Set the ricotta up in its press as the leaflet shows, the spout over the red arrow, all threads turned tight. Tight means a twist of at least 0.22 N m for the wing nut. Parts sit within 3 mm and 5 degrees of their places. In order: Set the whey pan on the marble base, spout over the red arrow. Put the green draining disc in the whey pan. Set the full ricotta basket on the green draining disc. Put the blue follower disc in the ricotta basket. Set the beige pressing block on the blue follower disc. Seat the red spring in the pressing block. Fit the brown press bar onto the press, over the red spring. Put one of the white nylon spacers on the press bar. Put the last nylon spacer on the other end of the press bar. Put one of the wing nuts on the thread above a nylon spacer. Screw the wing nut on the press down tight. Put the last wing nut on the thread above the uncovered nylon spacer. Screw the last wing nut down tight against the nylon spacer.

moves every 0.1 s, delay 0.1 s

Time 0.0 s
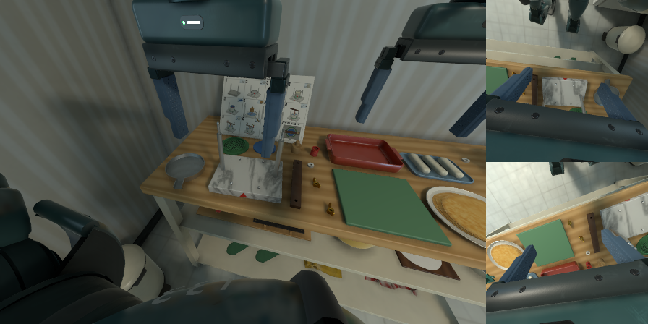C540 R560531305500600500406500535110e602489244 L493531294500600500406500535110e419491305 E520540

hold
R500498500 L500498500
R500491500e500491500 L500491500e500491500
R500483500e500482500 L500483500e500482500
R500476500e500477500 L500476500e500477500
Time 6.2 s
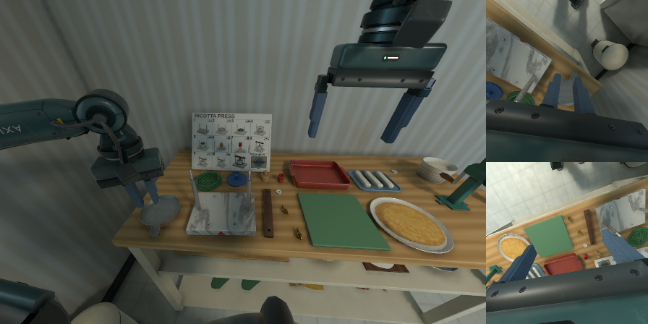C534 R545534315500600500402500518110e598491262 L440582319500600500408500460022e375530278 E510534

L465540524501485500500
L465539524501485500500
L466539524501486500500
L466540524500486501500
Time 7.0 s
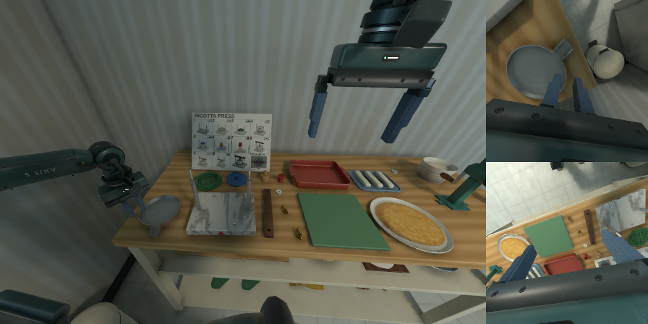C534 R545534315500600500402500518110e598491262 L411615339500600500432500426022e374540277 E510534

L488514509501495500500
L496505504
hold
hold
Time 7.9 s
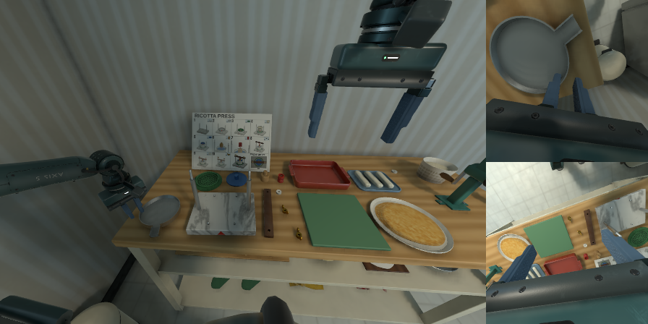C534 R545534315500600500402500518110e598491262 L407624342500600500437500422022e375541280 E510534

L500521500500499500500
L500518500
L500516500
L499510501
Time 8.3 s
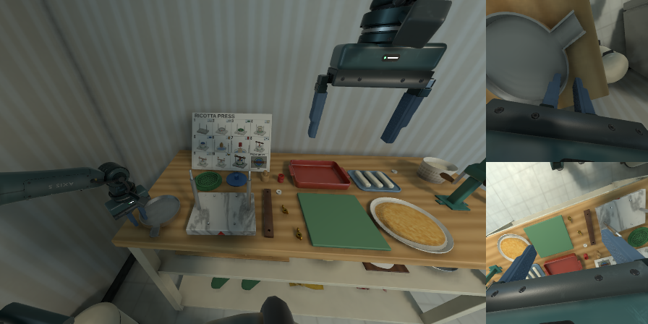C534 R545534315500600500402500518110e598491262 L407633342500600500438500422022e376543283 E510534

L500504500
hold
hold
L500500500500500500478
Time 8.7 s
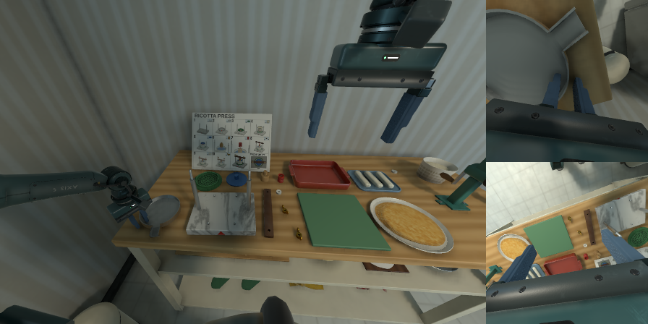C534 R545534315500600500402500518110e598491262 L407634342500600500438500422022e376543283 E510534

hold
hold
hold
hold
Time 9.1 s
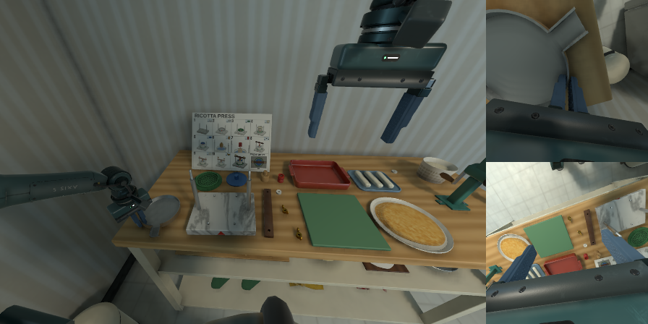C534 R545534315500600500402500518110e598491262 L407634342500600500438500422003e377543283 E510534

hold
hold
hold
L500490500
L500478500
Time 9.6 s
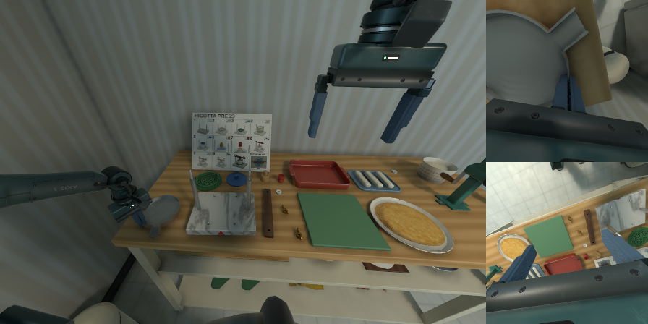C534 R545534315500600500402500518110e598491262 L407633342500600500438500422002e376543282 E510534

L500463501
L500453500500501500500
L501446499500502500500
L501443499500502500500
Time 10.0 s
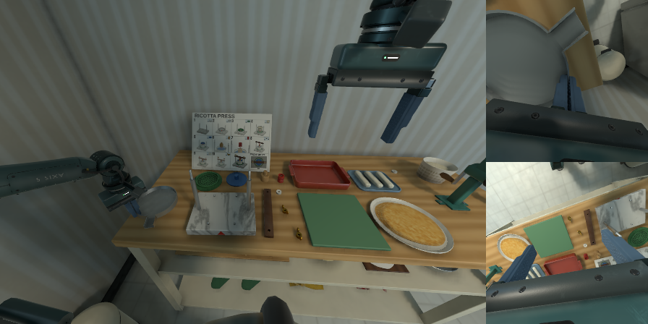C534 R545534315500600500402500518110e598491262 L407615342500600500437500423002e374541277 E510534

L500441500500502500500
L501441500500503499500
L505442500500503499500
L511443500500502500500
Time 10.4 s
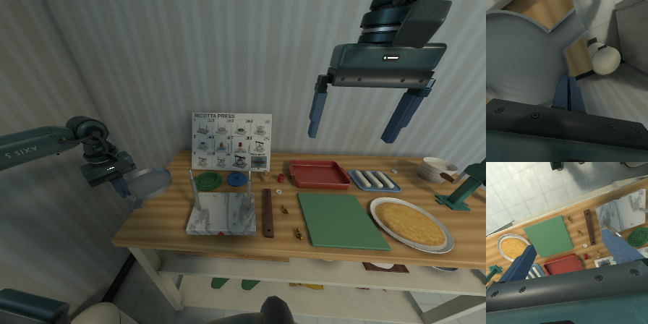C534 R545534315500600500402500518110e598491262 L407591342500600500434500425002e373538275 E510534

L522448500500502500500e508482512
L533454500500503500500e511477515
L543464500e515478520
L550472500500502500500e519481525
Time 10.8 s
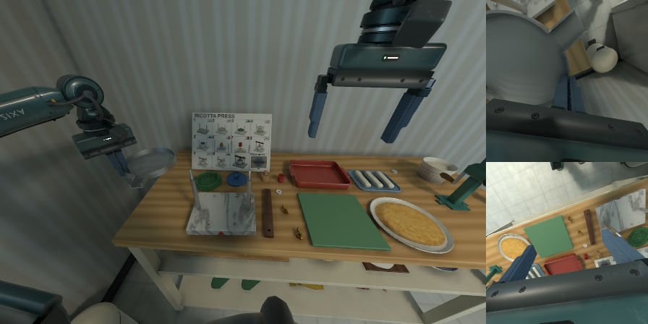C534 R545533315500600500402500518110e598491262 L420571342500600500431500427002e377529281 E510534

L554479500500502500500e522480526
L556482501500503500500e525477525
L556483500
L556485500501502499500
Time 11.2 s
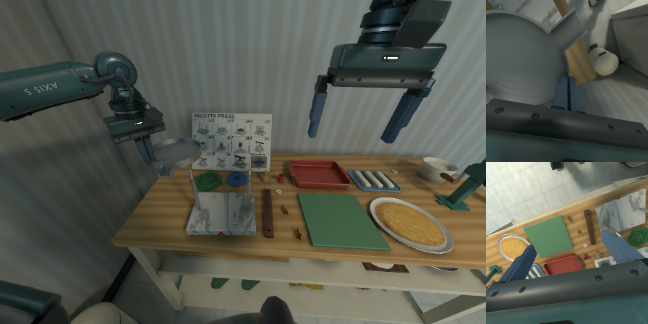C534 R545534315500600500402500518110e598491262 L443563342499600500429499430002e388520292 E510534

L555494501501502499500
L553507501500503499500
L541527501500503500500e523500519
L526544501e513509514
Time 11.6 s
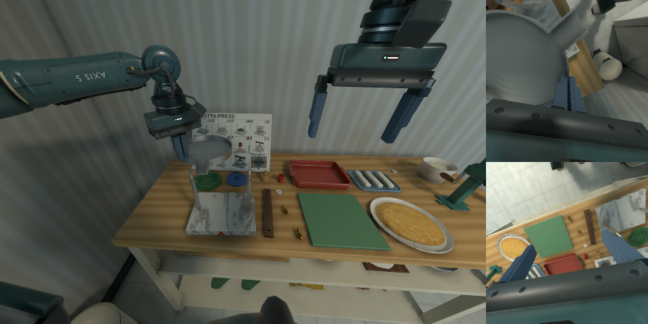C534 R545534315500600500402500518110e597491262 L464566342499600500426499432002e400517302 E510534

L511555500501502499500e503517509
L503558500500503499500
L499558501500503499500
L499558501
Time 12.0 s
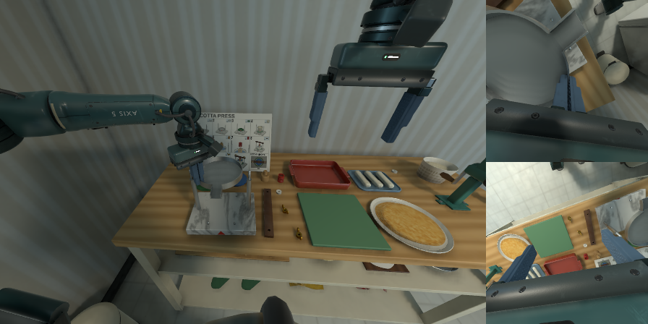C534 R545533315500600500402500518110e598491262 L467590342500600500424500435002e402525306 E510534

L499558500501502500500
L499556500501503500500e503522507
L500548500e506517507
L500537501
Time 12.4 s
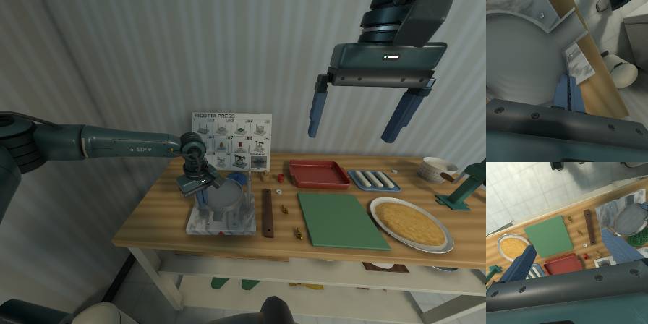C534 R545534315500600500402500518110e598491262 L467613341500600500422500437002e403534309 E510534

L500521501
hold
hold
hold
hold
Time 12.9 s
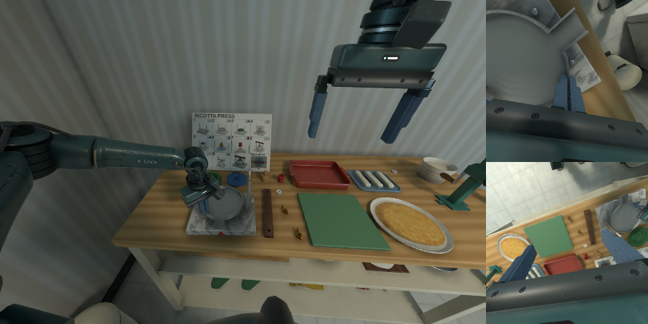C534 R545534315500600500402500518110e598491262 L467619342500600500422500437002e404537310 E510534

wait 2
L501505499500500499500
L501510497
L501512498500499499500
L501509499
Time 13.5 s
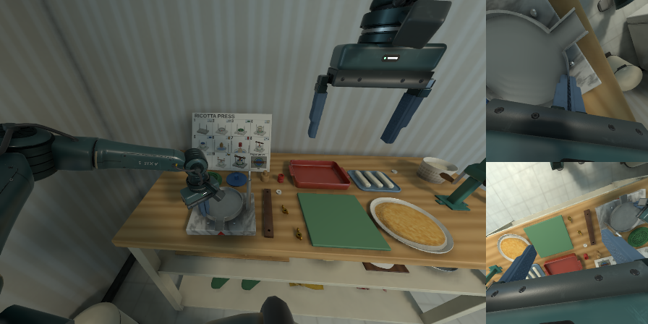C534 R545534315500600500402500518110e598491262 L468621341501600500422500437002e404538310 E510534

L500507500
L500506500
L500507501
L500508500
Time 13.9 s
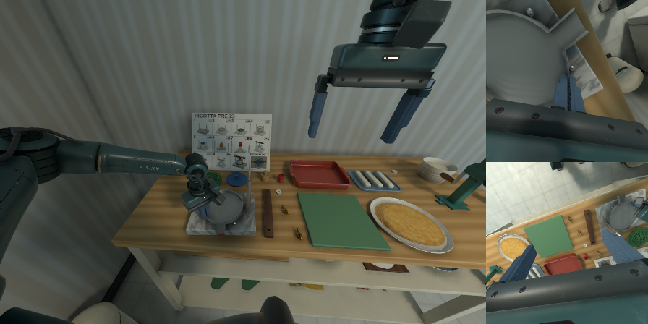C534 R545534315500600500402500518110e598491262 L468625341501600500423501437002e405540310 E510534

L500506500
hold
hold
hold
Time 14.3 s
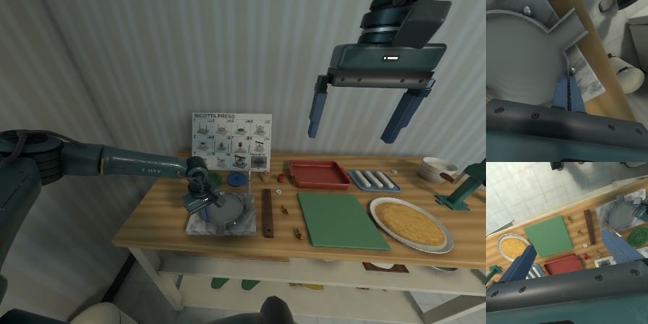C534 R545534315500600500402500518110e598491262 L468626341501600500423501437002e405541311 E510534

L500500500
L500499500500500500512
hold
hold
hold
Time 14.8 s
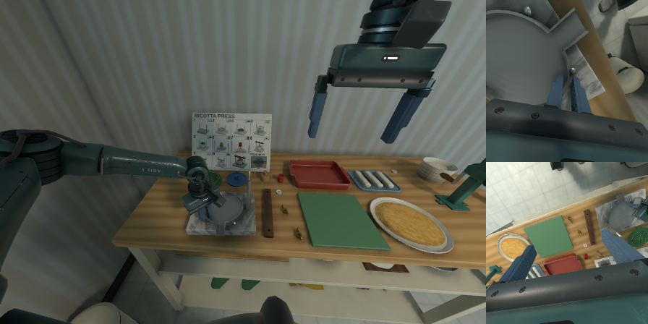C534 R545534315500600500402500518110e598491262 L468626341501600500423501437014e405541311 E510534

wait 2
L500487500
L500473500
L501460500
L501455499e493478493
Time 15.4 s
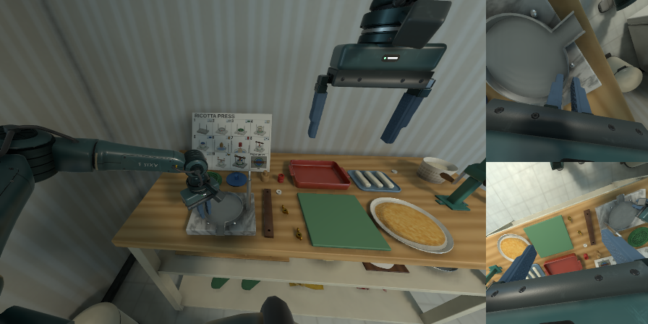C534 R545534315500600500402500518110e598491262 L468617341501600500423501437014e403537309 E510534

L501450500e495476493
L501448503500499500500e496478493
L505451511500491498500e502482497
L510459522501482496508e510484502
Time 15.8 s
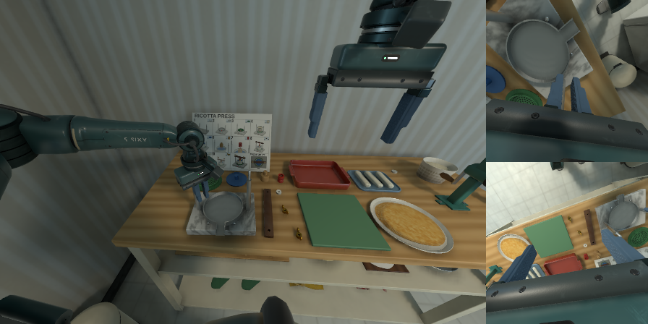C534 R545534315500600500402500518110e598491262 L469595343502600501426502433014e402527307 E510534

L516478535501475495500
L518498545501472494500
L514514549500470493500
L506520550499469493500
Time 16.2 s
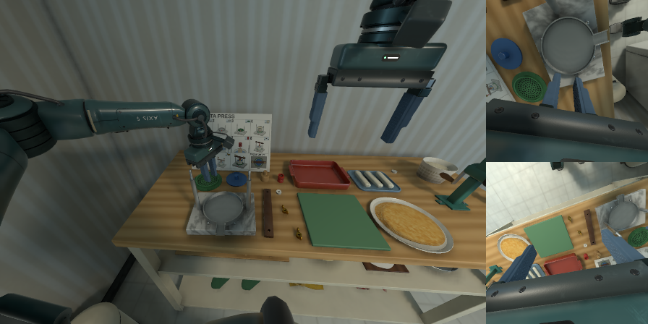C534 R545534315500600500402500518110e598491262 L475592360509600503457507410022e411527312 E510534

L494523548499469493500
L483523545499469492500
L472523540499469492500
L467524535498470492500
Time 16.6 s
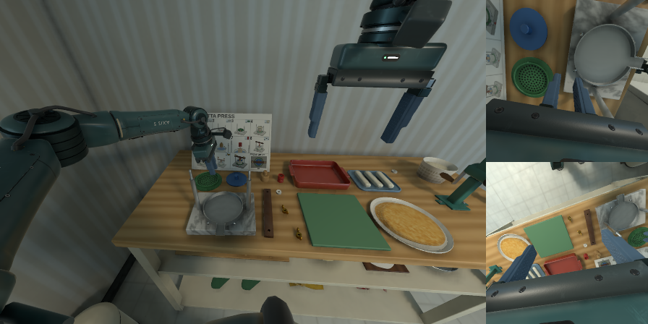C534 R545534315500600500402500518110e598491262 L470601378518598506501506400022e415535315 E510534

L468530529497472493500
L473536524497476493500
L484537515499485496500
L493531507
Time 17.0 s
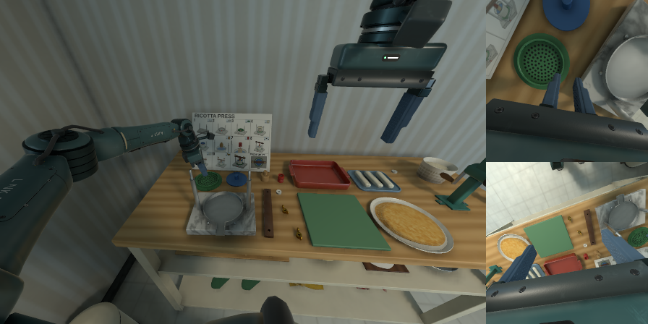C534 R545534315500600500402500518110e598491262 L459615388524597509535500406022e416545316 E510534

L499518501
hold
L500501500
hold
